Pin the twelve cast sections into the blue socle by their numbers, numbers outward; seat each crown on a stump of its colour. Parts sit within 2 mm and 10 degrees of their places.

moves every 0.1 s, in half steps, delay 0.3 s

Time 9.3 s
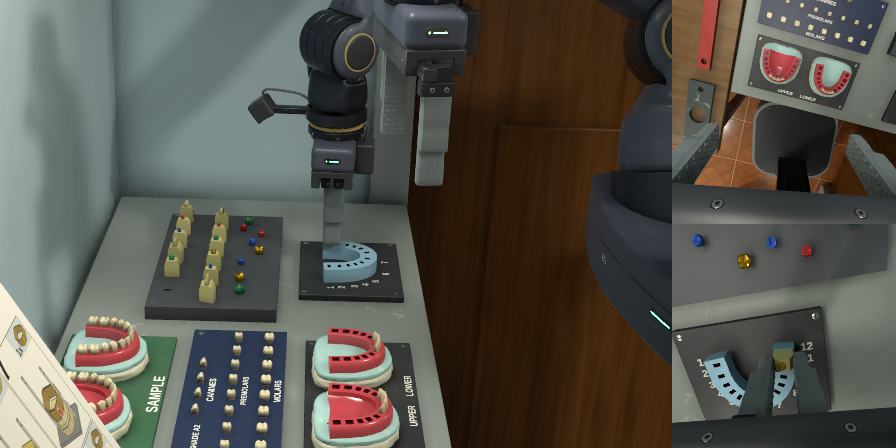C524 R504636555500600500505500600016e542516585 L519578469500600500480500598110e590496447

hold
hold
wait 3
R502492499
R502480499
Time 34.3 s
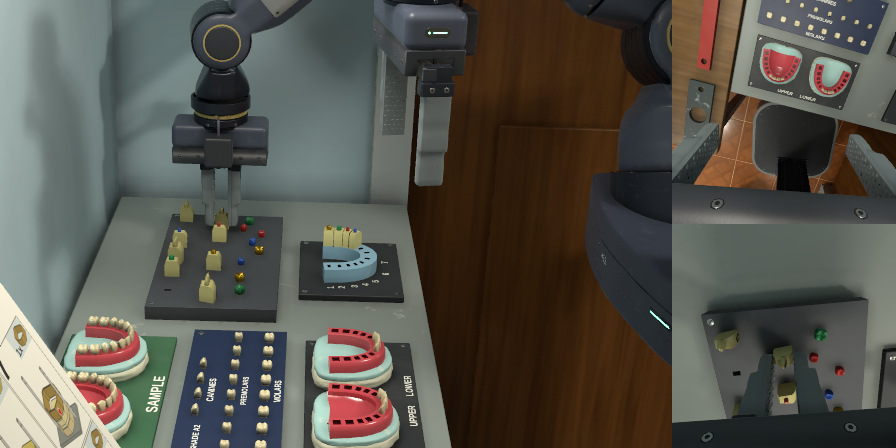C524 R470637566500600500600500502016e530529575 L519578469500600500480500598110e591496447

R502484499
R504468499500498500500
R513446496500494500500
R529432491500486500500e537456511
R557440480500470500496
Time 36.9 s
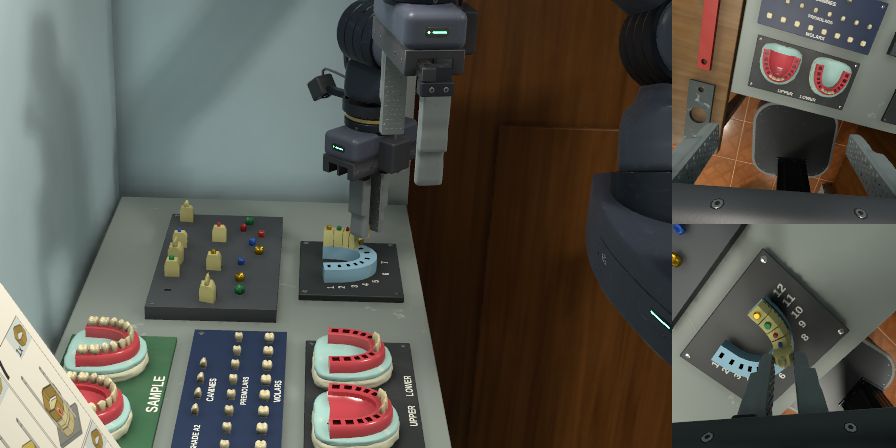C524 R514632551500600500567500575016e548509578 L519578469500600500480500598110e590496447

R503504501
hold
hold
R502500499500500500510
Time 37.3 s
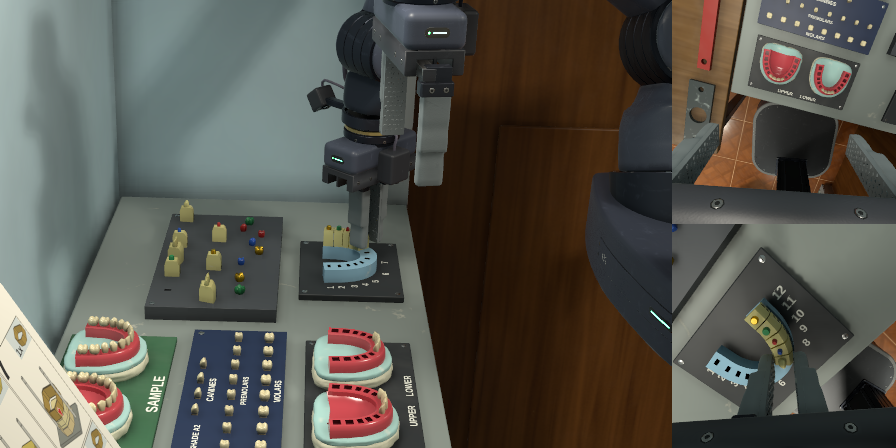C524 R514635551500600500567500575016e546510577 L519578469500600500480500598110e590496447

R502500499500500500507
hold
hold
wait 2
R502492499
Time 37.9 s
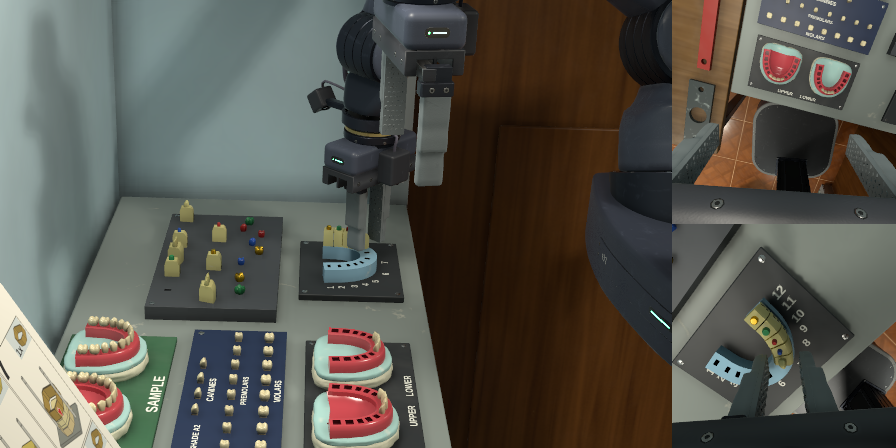C524 R514635551500600500567500575023e546510577 L519578469500600500480500598110e590496447

R502482499
R494468500500504500500
R480454498500510500500
R454456494500520500500
R427474487500532500500
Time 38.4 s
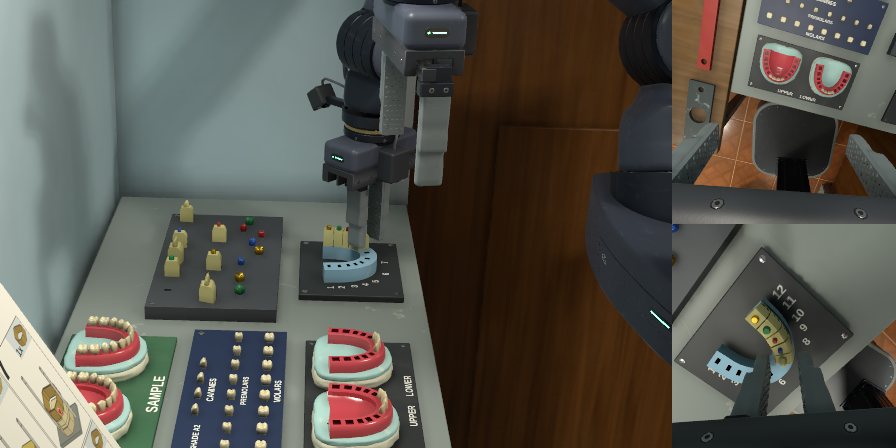C524 R514634551500600500567500575023e547509577 L519578469500600500480500598110e590496447

R403488484500542500500
R398496482500544500500
R396498482500544500500
R397498484500544500500e447550471
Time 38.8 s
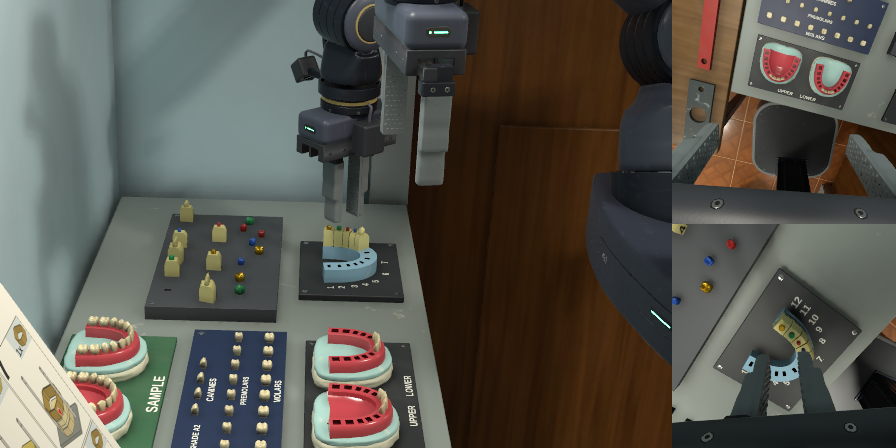C524 R504626550500600500577500564023e548509577 L519578469500600500480500598110e590496447

R398498484501544502500e449554470
R398500484501544502500e449558466
R407504485501540502500e451562465
R422512487501534502500
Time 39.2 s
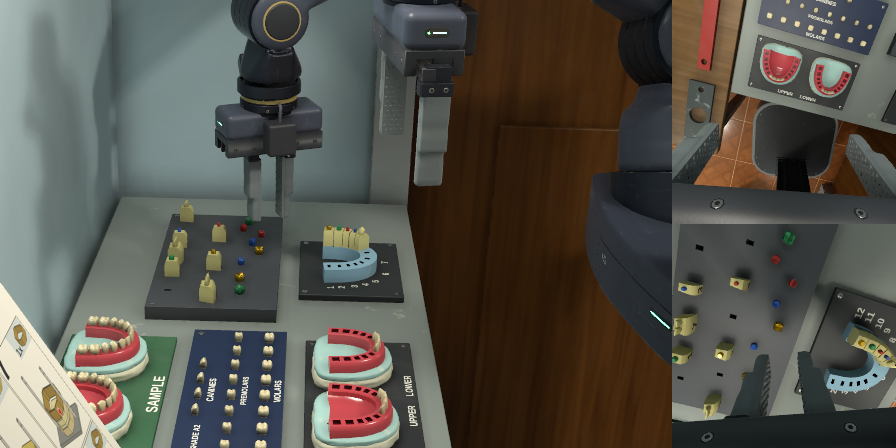C524 R482626546501600500593499537023e537517571 L519578469500600500480500598110e590496447

R445518490501524502500
R471522494501512502500
R489516499499506503500
R498508501
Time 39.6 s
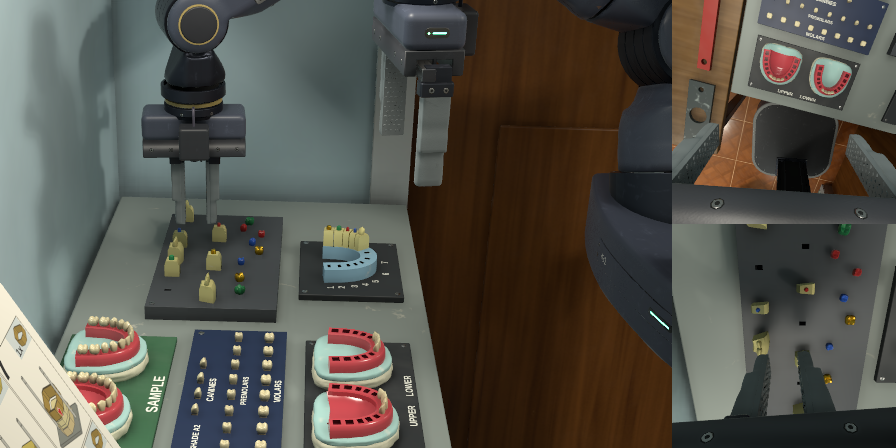C524 R463627543501600500600499509023e528530564 L519578469500600500480500598110e591496447

hold
hold
hold
R502510499
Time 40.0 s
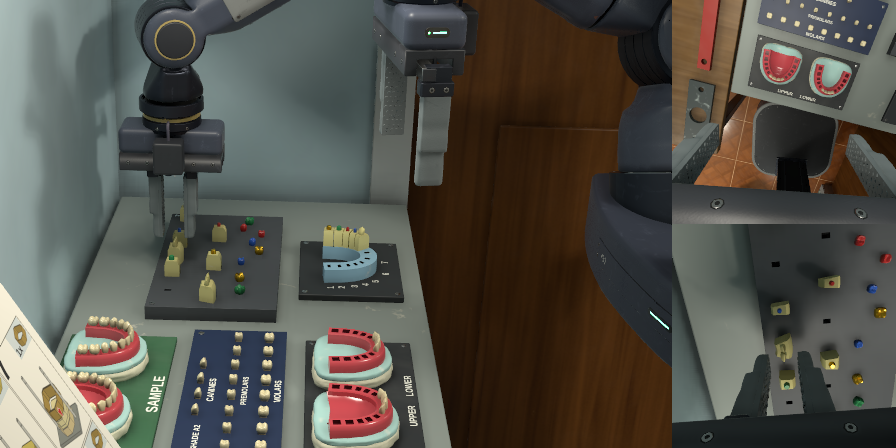C524 R459631542500600500600500502023e525534562 L519578469500600500480500598110e591496447

R502522499
R503528501
R503524501
R502516499
R502510499
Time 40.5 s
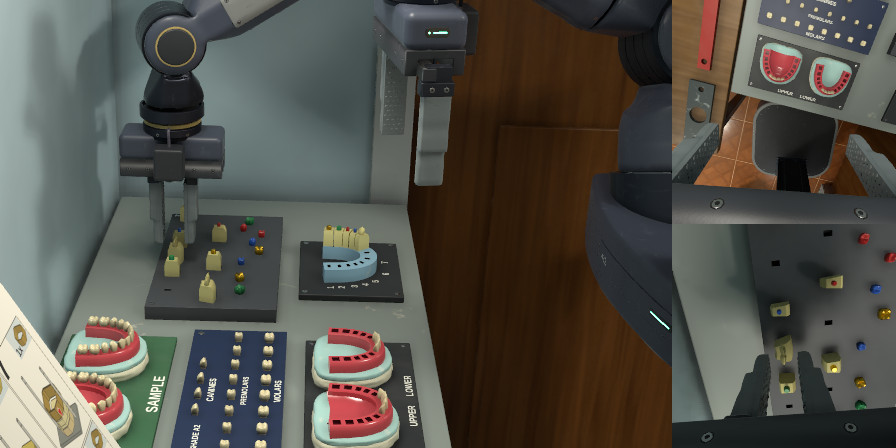C524 R459633542500600500600500503023e524536562 L519578469500600500480500598110e591496447

R502504499
hold
hold
R502498499500500500497
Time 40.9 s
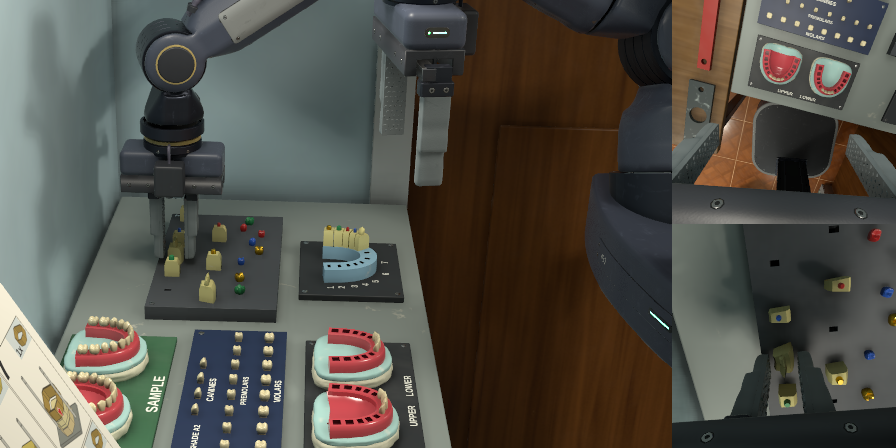C524 R459637542500600500600500503023e523538561 L519578469500600500480500598110e591496447

R502498499500500500496
hold
hold
R502498499500500500497
hold
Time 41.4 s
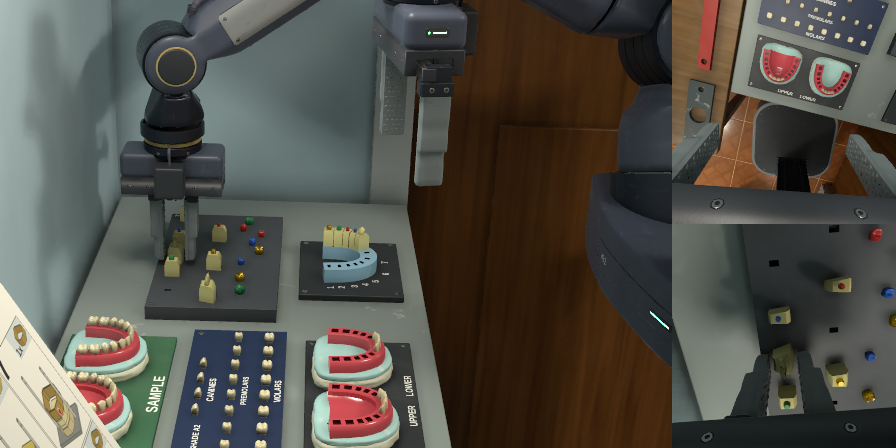C524 R459638542500600500600500503021e523538561 L519578469500600500480500598110e591496447

R502498499500500500497
hold
R503496501
R503484501
R503468501
R511448501500498500500
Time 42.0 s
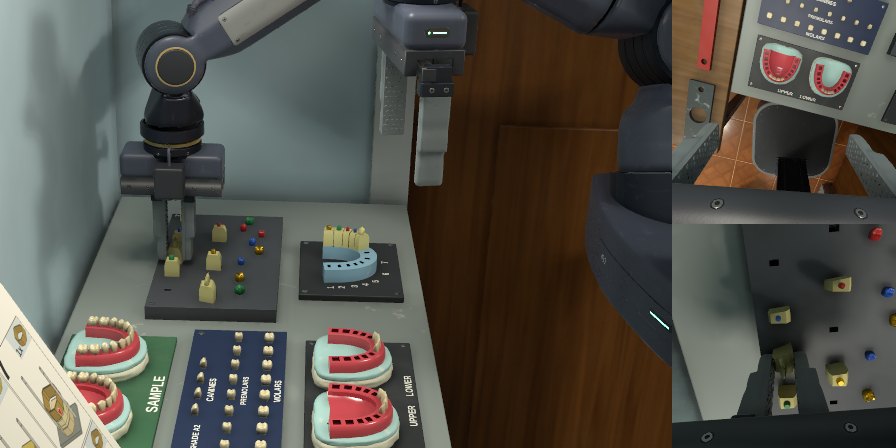C524 R459638542500600500600500503016e523538561 L519578469500600500480500598110e591496447

R528434502500496500500
R558440505500490500500
R585458509502486499500
R602478510502484499500
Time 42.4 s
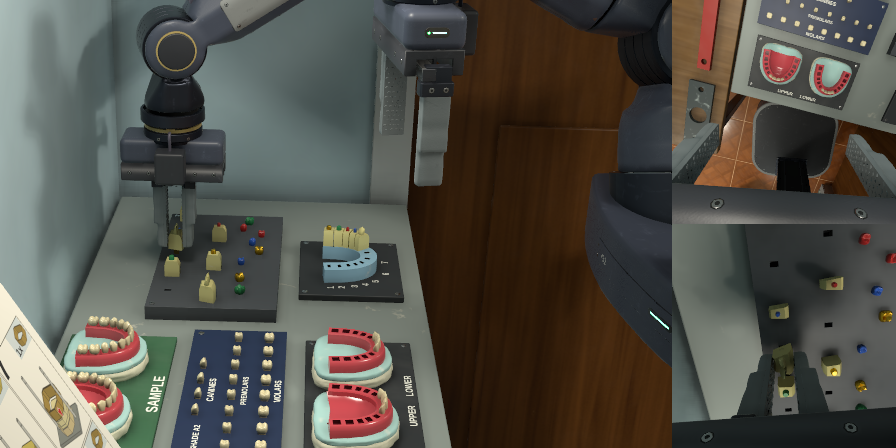C524 R459632542500600500600500503016e525534562 L519578469500600500480500598110e591496447

R608492510500484500500e554440531
R608498510500482500500
R609498512499482498500
R610498509499482498500
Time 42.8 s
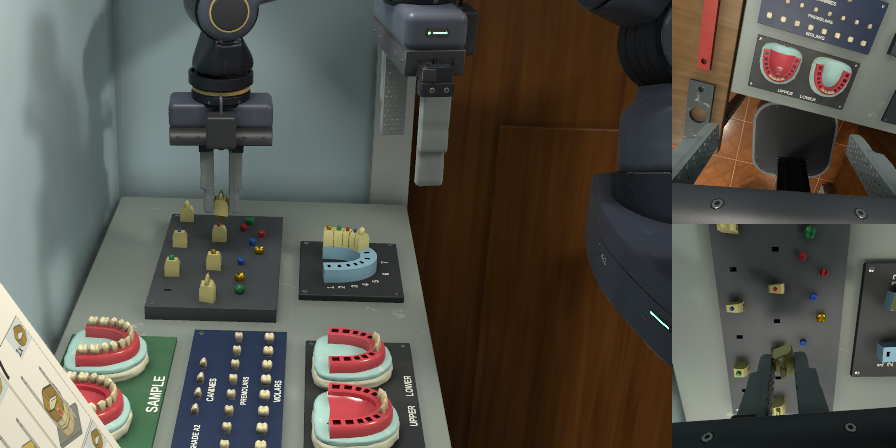C524 R475623544500600500599500512016e535519566 L519578469500600500480500598110e591496447

R606500511500484500500
R597508509500484500500
R582516508499488498500
R552524505501492497500
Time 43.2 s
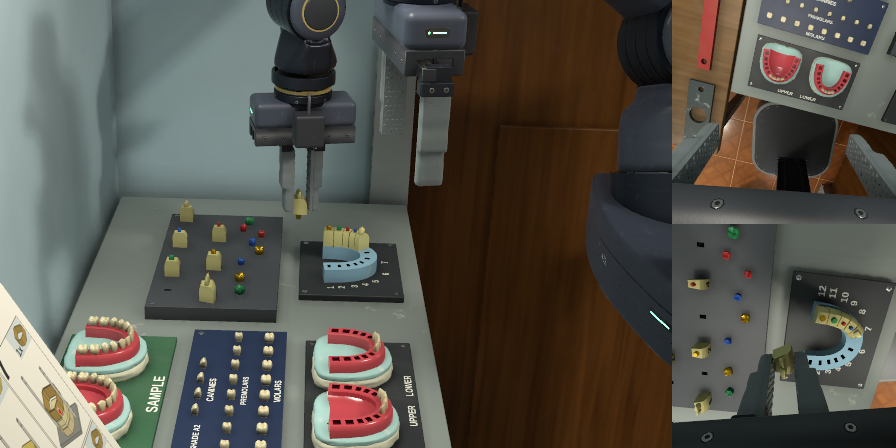C524 R497623546500600500597500524016e547509572 L519578469500600500480500598110e590496447

R526526502
R511518501
hold
R502498499
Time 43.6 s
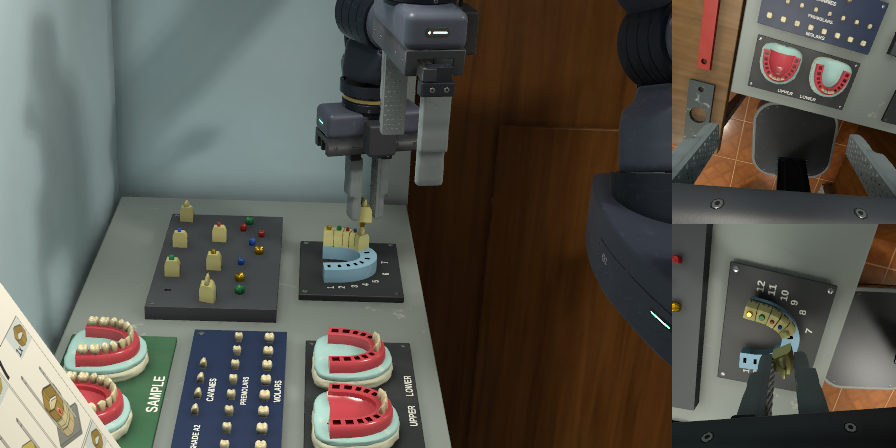C524 R513626548500600500594500533016e553504573 L519578469500600500480500598110e590496447

hold
hold
hold
R500510500
R501522502498500501500
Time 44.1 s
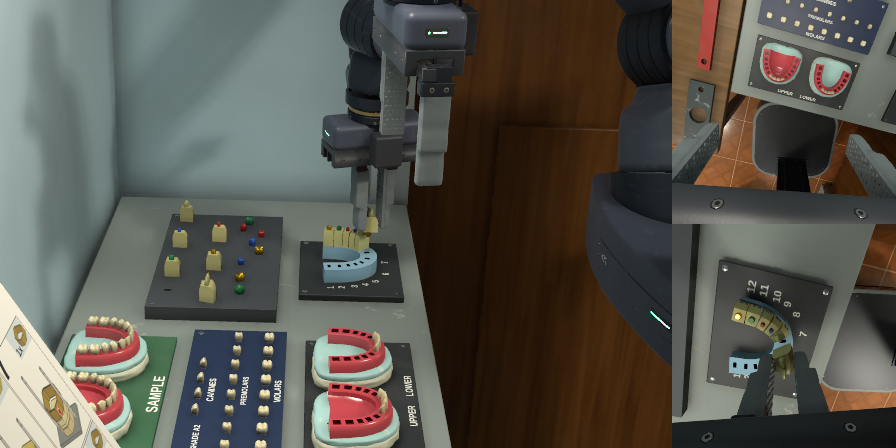C524 R514628548500600500594500533016e551505572 L519578469500600500480500598110e590496447

R501526502
R503520501
R503516501
R503516501
R503512501
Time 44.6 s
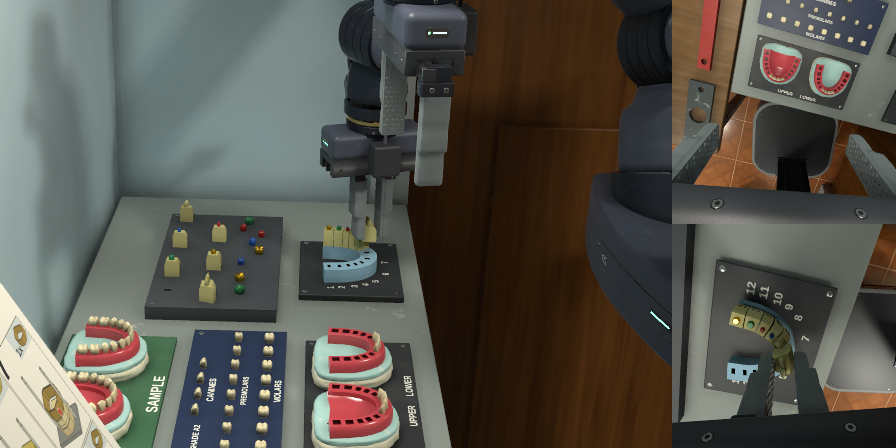C524 R514632548500600500594500533016e549507572 L519578469500600500480500598110e590496447

R500510500
hold
R502502499500500500496
R502500499500500500508
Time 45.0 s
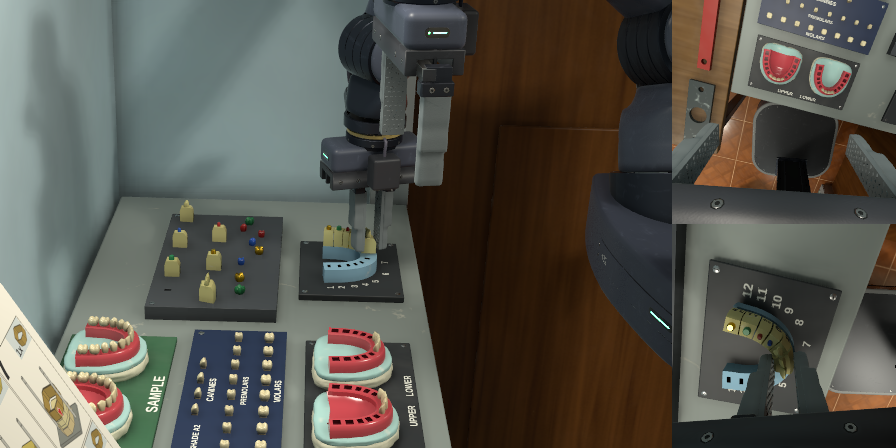C524 R514636548500600500594500533016e546509570 L519578469500600500480500598110e590496447

hold
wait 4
R502500499500500500510
R502500499500500500507
hold
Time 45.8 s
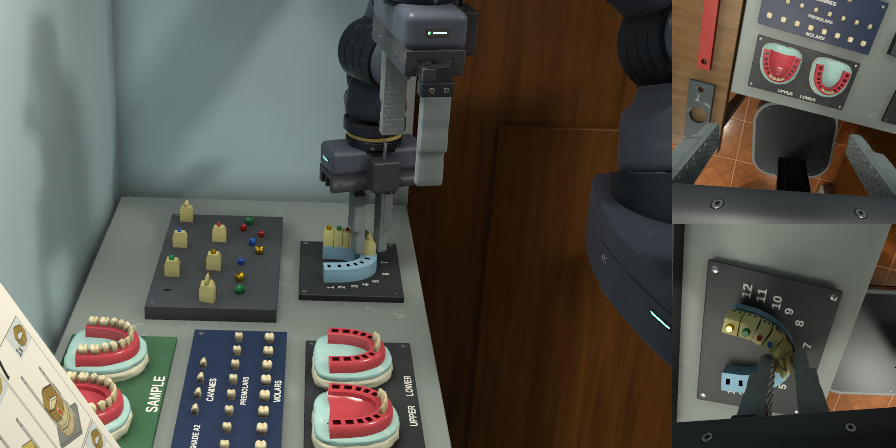C524 R514636548500600500594500533016e546509570 L519578469500600500480500598110e590496447

hold
R502492499
R503482501e510494512
R497468497e517488515
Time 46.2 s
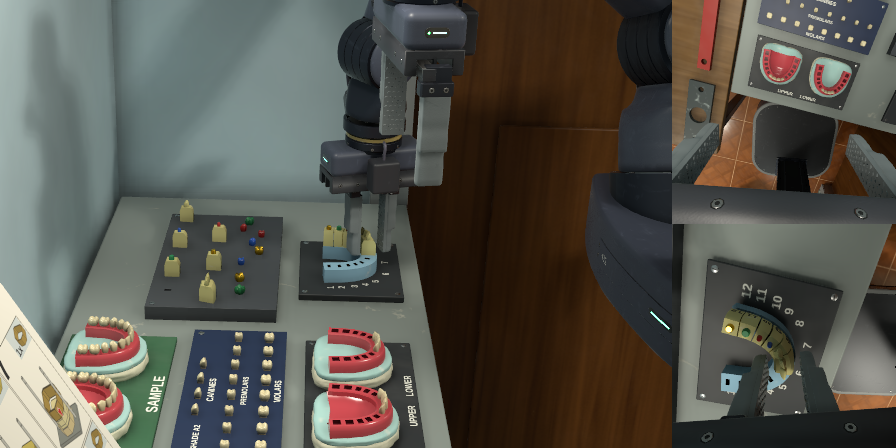C524 R514636548501600500594500533025e546509570 L519578469500600500480500598110e590496447

R487454492500502500500
R468454477500506500500
R443468459500512500500
R424484446500516500500
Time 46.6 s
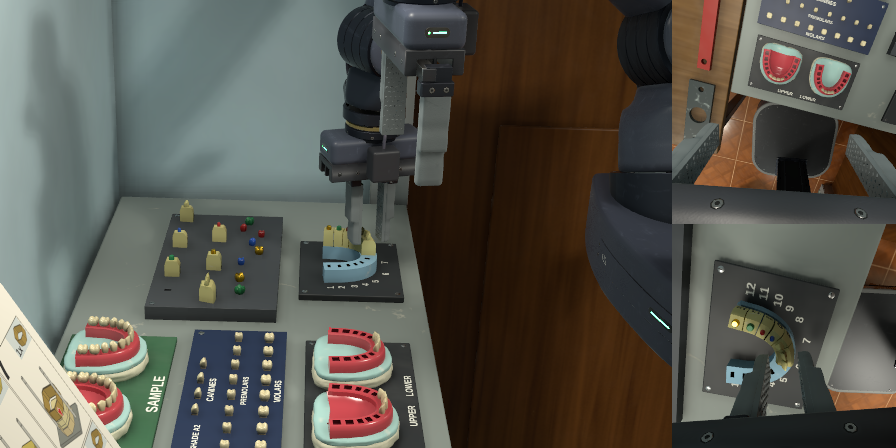C524 R514632548500600500594500533023e548508572 L519578469500600500480500598110e590496447

R417494442500518500500
R417498442501518502500
R417498444501518502500
R417498442501518502500e453548458
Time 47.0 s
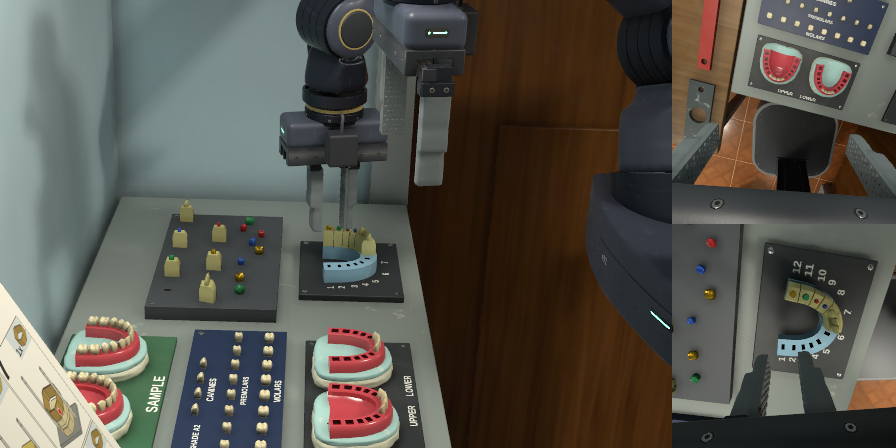C524 R501626539501600500597499524023e546509569 L519578469500600500480500598110e590496447

R417500442500518500500
R425506448500516500500
R438512457499512503500
R457518471499508503500
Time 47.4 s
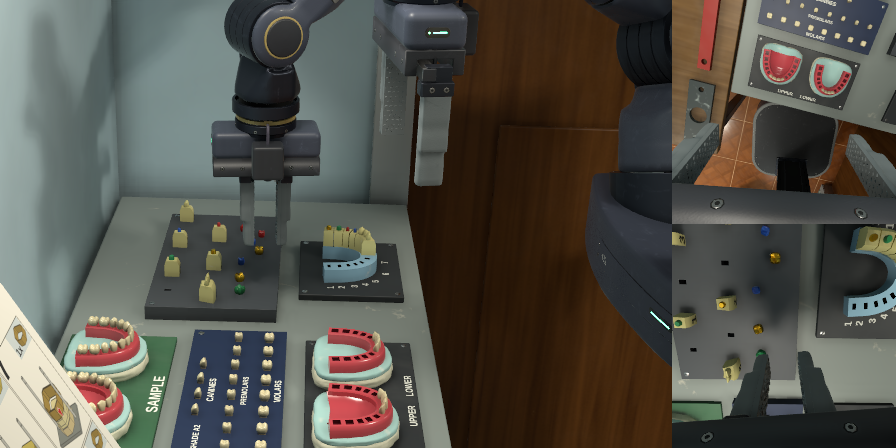C524 R483626527500600500599500511023e537517559 L519578469500600500480500598110e590496447

R476522484
R492518496501502502500
hold
hold
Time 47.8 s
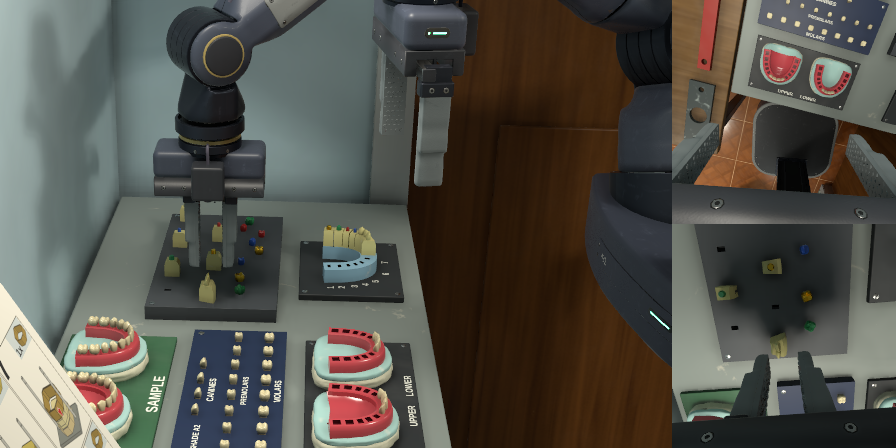C524 R471629519500600500600500504023e530527551 L519578469500600500480500598110e591496447

hold
R500498500
hold
hold
R503510501
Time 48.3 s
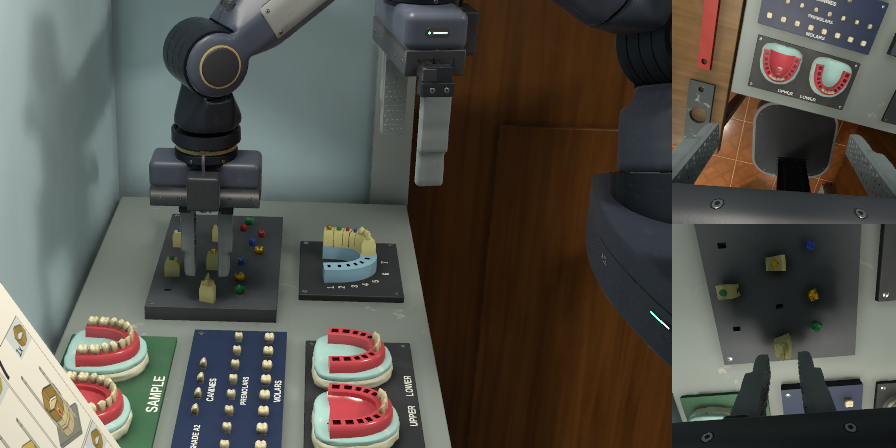C524 R471631519500600500600500503023e529529550 L519578469500600500480500598110e591496447

R503522501
R503530501
R502526499
R502518499
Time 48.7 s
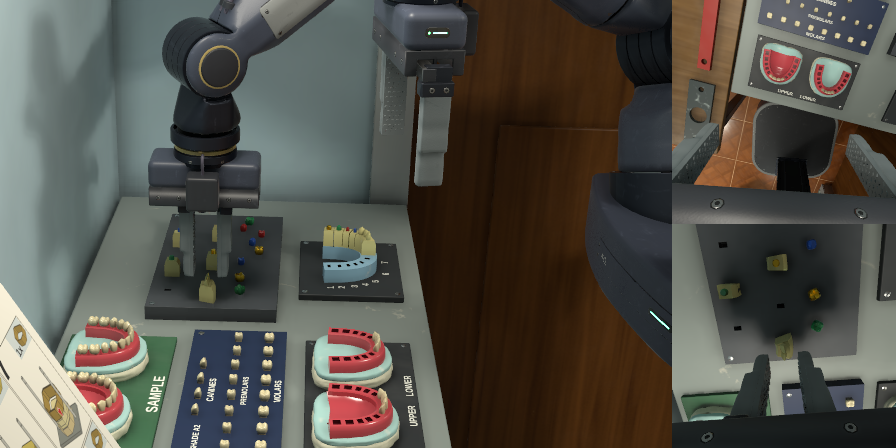C524 R471631519500600500600500503023e528530550 L519578469500600500480500598110e590496447

R500510500
hold
hold
hold
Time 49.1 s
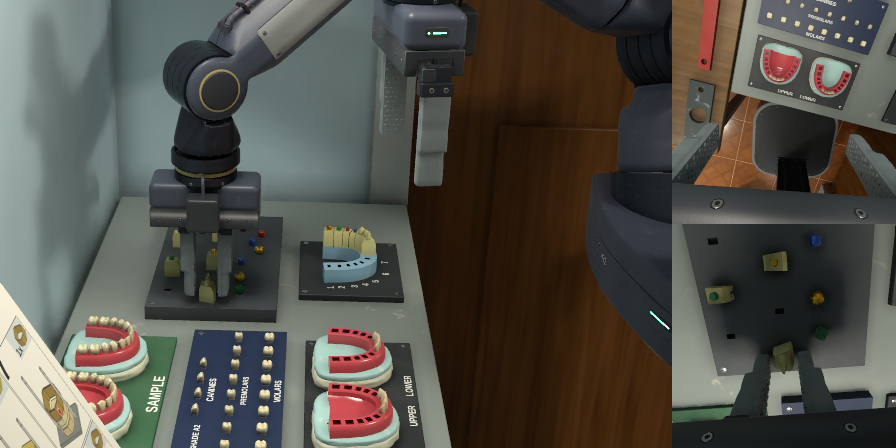C524 R471637519500600500600500503023e527532549 L519578469500600500480500598110e590496447

R503498501500500500497
R503498501500500500496
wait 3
R502498499500500500497
hold
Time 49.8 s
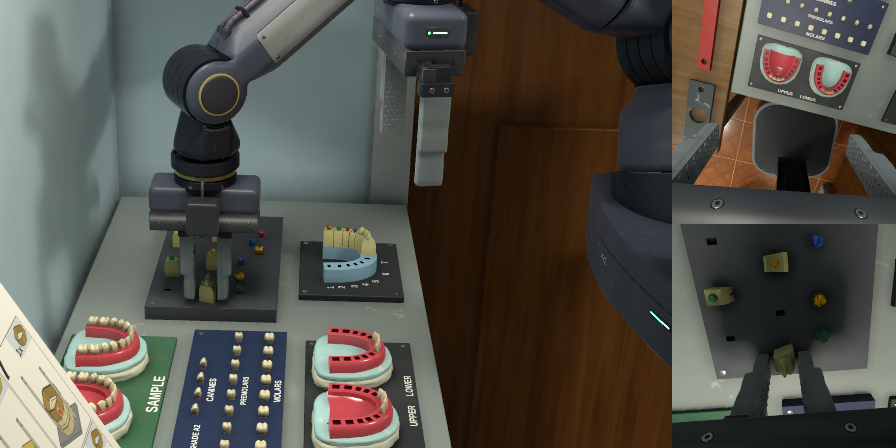C524 R470638519500600500600500503023e527533549 L519578469500600500480500598110e591496447

R502498499500500500497
hold
hold
R503492501
R503478501
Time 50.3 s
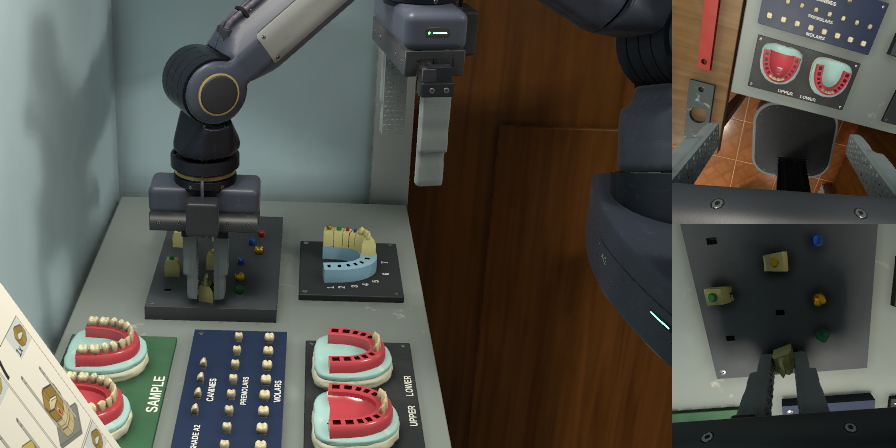C524 R471638519500600500600500503016e527533549 L519578469500600500480500598110e590496447

R508454504500502500500
R520432510500504500500
R543432524500510500500
R571454540500516500500
R590476551500518500500e551436543
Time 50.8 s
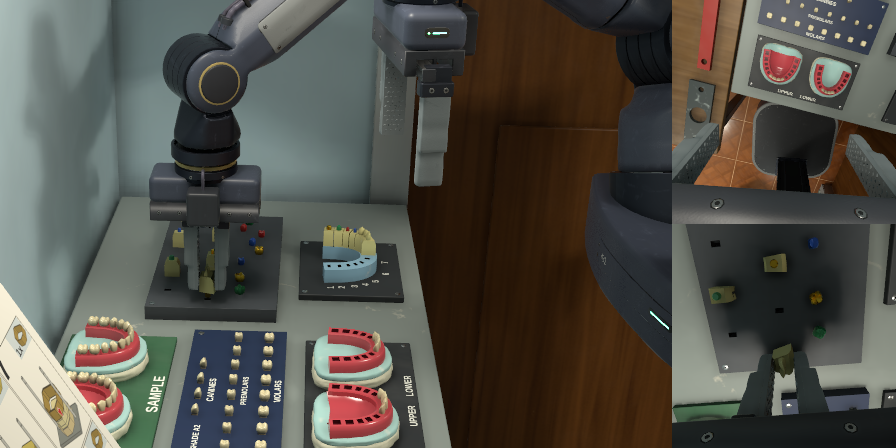C524 R471633519500600500600500503016e528530550 L519578469500600500480500598110e591496447

R597490555500520500500
R600496559499520498500
R600498557499520498500
R597504555500520500500
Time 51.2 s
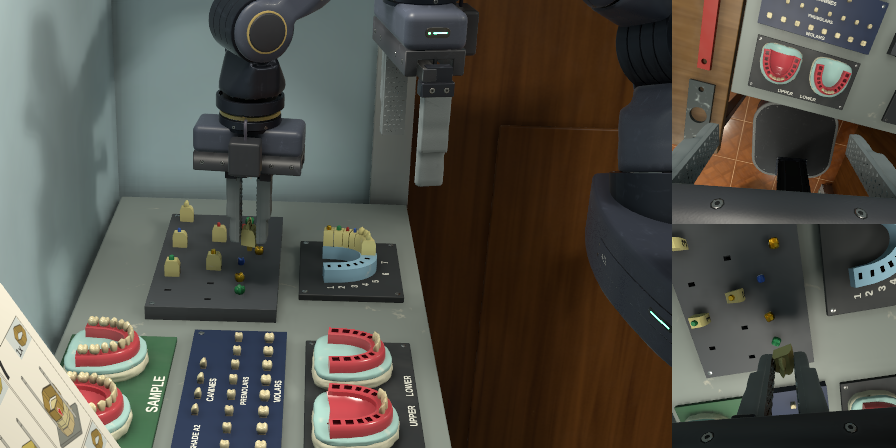C524 R484623526499600500600501493016e538516556 L519578469500600500480500598110e590496447

R586512548502518499500
R566520538501514497500
R538526522499508498500
R518522509500504500500
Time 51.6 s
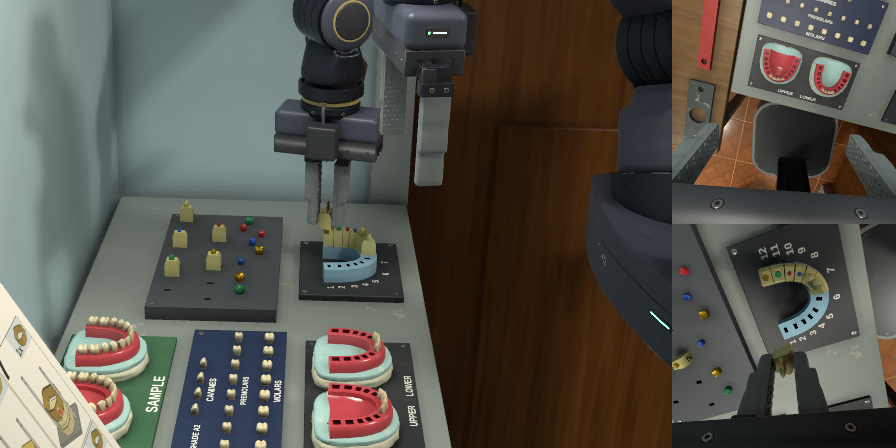C524 R504623538499600499598500478016e550506564 L519578469500600500480500598110e590496447

R507512502
hold
hold
R503510501
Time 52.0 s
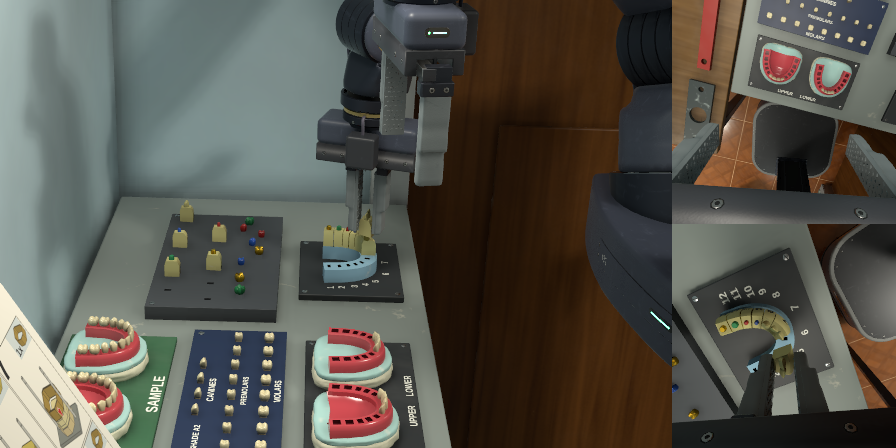C524 R513628544500600500596500471016e552504565 L519578469500600500480500598110e590496447

R503520501
R503524503
R503520503
R503518501
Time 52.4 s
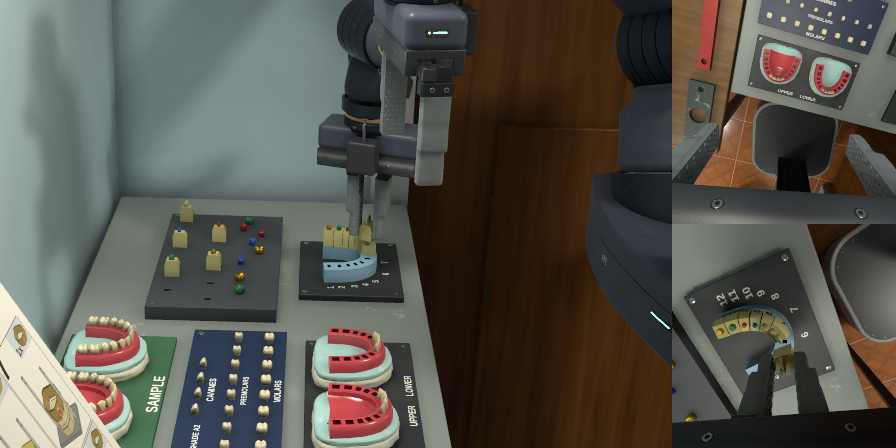C524 R514630544500600500596500471016e551505564 L519578469500600500480500598110e590496447

R503516501
R502512499499500503500
R502508499
R502504499
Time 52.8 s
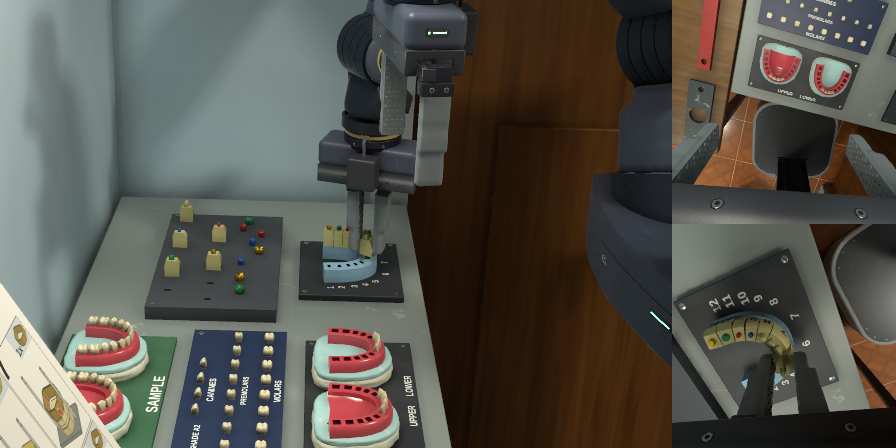C524 R514635544500600500596500471016e548507563 L519578469500600500480500598110e590496447

hold
hold
R500502500500500500507
hold
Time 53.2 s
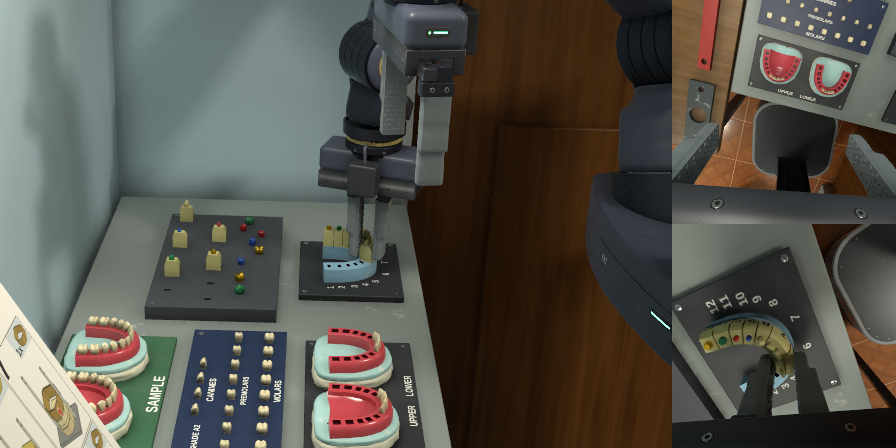C524 R514636544499600499596501471016e546508562 L519578469500600500480500598110e590496447

hold
hold
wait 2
R503490501
R503478501
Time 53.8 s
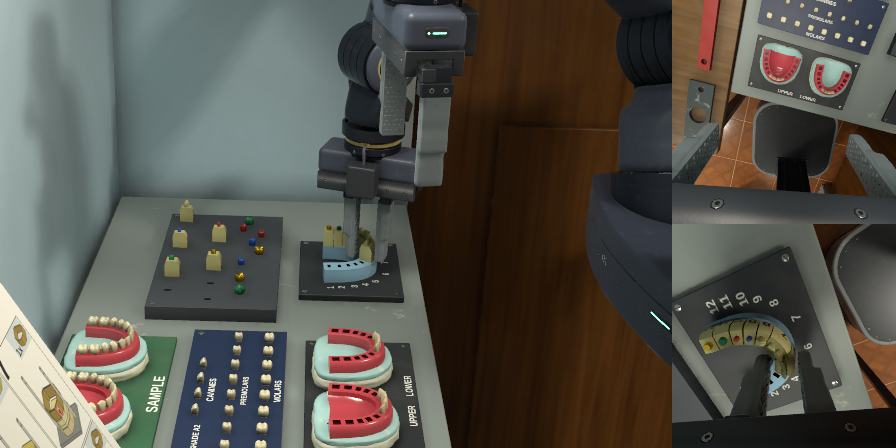C524 R514636544499600499596500471023e546508562 L519578469500600500480500598110e590496447

R493464504500498500500e519486521
R478450511500496500500e520486531
R451454524500492500500
R423470537500488500500
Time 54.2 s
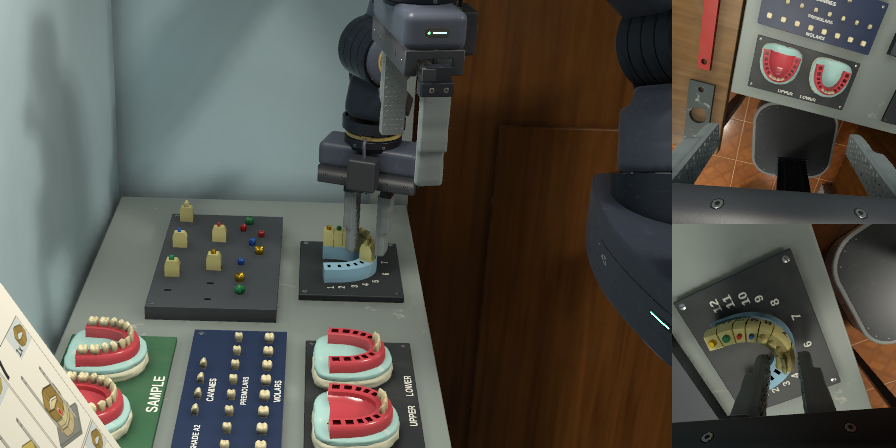C524 R514634544499600499596500472023e547507563 L519578469500600500480500598110e590496447

R403488545500484500500
R399496546500482500500
R399500546500482500500
R400500548501484502500
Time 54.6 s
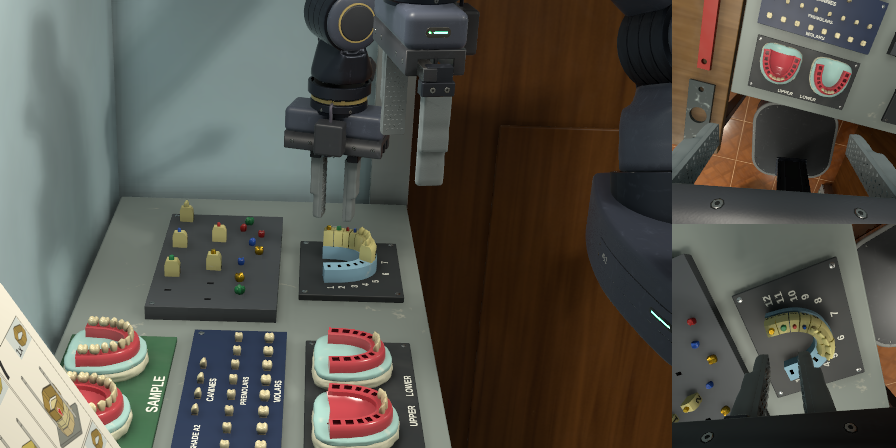C524 R501626550499600499598500478023e549507569 L519578469500600500480500598110e590496447

R400498548501484502500
R400498548501484502500
R408504541501484502500
R420510538501486502500
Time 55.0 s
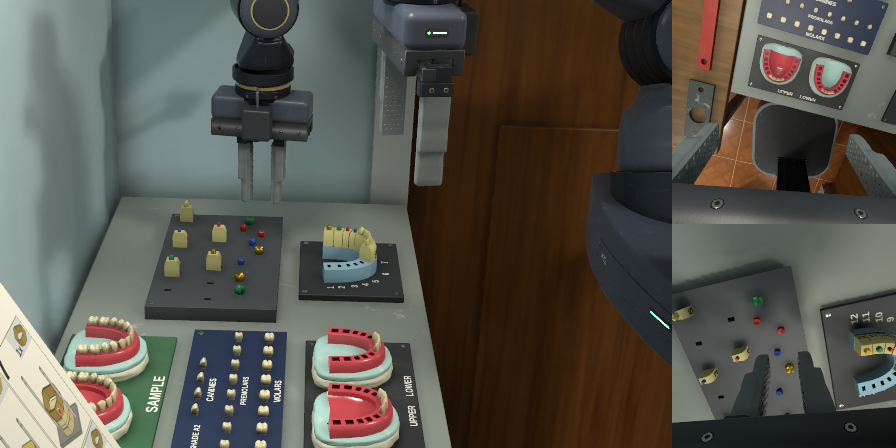C524 R479626560500600499600500491023e540516574 L519578469500600500480500598110e590496447

R443516526500490500500
R467522517
R487520506
hold
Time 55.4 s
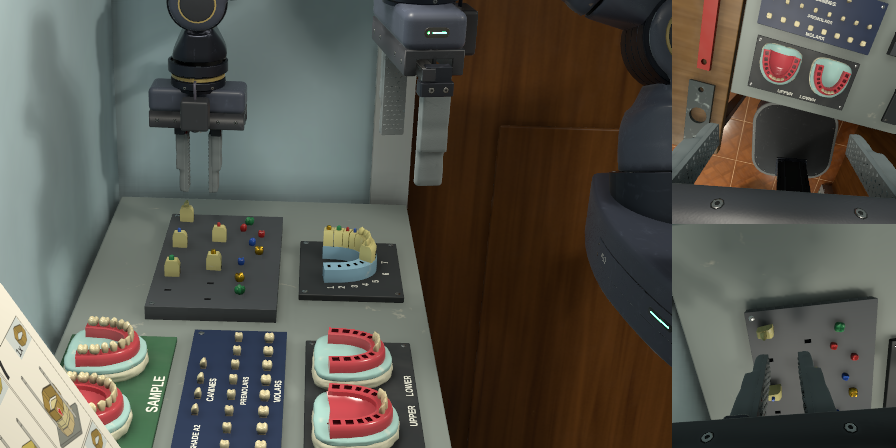C524 R461628569500600499600500501023e530528576 L519578469500600500480500598110e590496447

hold
R502498499
hold
R502504499
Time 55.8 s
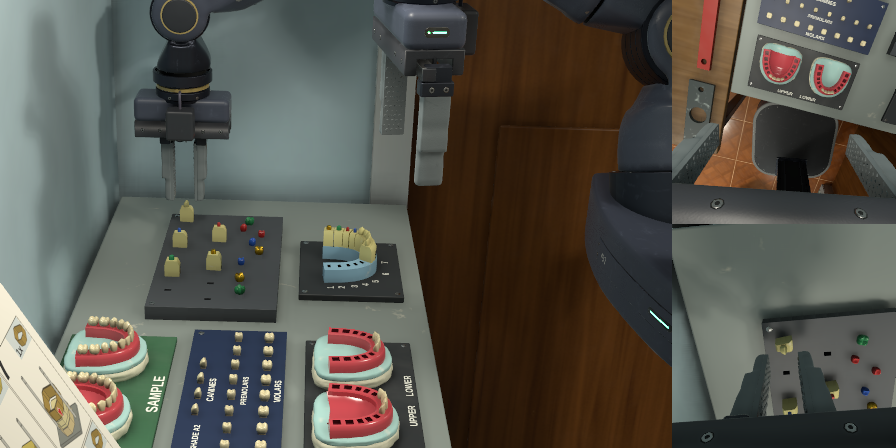C524 R458631570500600499600500503023e527534576 L519578469500600500480500598110e591496447

R504516499
R504526501
R503528501e491520505
R502522499e493518504
R502512499e494512502
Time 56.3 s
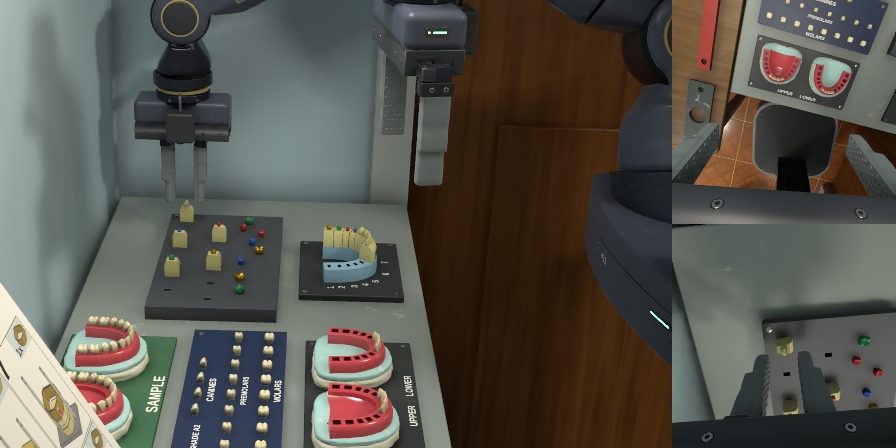C524 R458632570500600500600500503023e526535576 L519578469500600500480500598110e590496447

R501506497500500500497e496508499
R502502499500500500496
hold
hold
